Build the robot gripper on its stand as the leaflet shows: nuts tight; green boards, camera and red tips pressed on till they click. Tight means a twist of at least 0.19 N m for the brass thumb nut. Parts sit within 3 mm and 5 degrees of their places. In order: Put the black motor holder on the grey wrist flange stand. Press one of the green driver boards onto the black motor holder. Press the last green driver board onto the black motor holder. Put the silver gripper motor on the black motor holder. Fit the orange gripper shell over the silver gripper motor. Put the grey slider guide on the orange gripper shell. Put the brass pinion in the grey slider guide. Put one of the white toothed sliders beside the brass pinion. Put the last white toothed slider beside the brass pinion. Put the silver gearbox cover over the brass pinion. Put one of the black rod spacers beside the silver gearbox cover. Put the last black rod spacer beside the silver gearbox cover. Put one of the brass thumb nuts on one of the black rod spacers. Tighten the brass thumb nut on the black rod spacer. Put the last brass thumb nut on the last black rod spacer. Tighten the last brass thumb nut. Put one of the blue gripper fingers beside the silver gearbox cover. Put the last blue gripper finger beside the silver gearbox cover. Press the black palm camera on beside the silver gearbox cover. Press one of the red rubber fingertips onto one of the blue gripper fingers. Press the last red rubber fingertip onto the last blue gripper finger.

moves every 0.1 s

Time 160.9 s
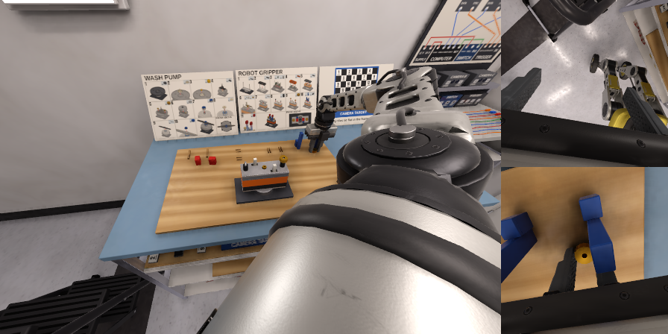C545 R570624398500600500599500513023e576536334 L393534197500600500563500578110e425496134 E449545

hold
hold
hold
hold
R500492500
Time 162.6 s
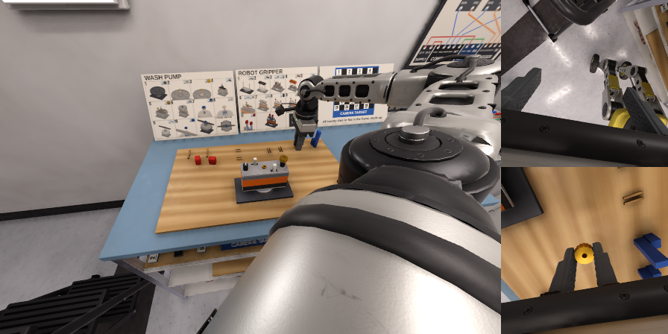C545 R542603377500600500487500599023e587530324 L393534197500600500563500578110e425496134 E449545

R474488481499459500500
R474488481500458500500
R474488482500458500500e499504503
R474488482499459500500
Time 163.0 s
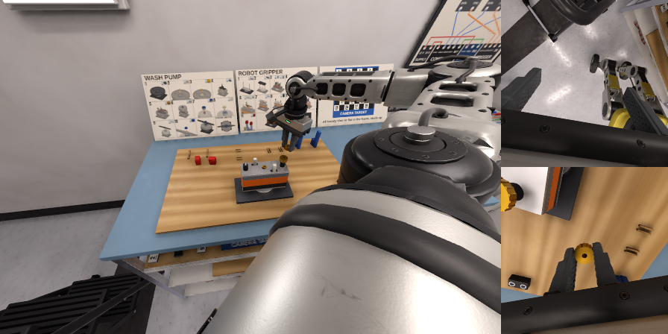C545 R530598369500600501431500572023e586531324 L393534197500600500563500578110e425496134 E449545

R473487482499459500500
R474488481499459500500
R474488481500459500500
R475488481500459500500
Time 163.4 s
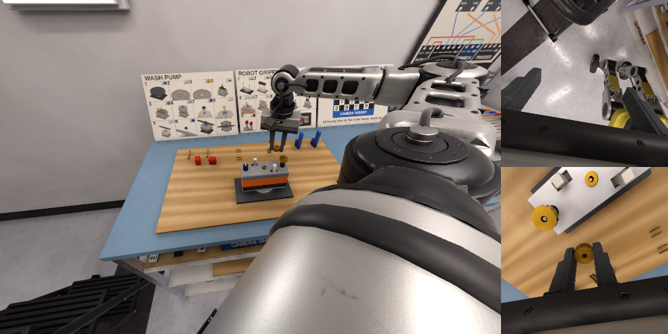C545 R519592361500600501402500517023e583532327 L393534197500600500563500578110e425496134 E449545

R474488481499459500500
R474488482499459500500
R474489482500459501500
R474491481500459501500
